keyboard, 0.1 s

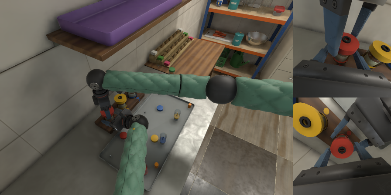R -209 625 496, 0 100 0, 39 0 -92, 76. L -201 663 490, -78 38 50, 54 0 84, 75. Base. Camera 725, -1 73 69, 100 1 0

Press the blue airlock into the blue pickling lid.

R> q12 L> d12 r6 s8
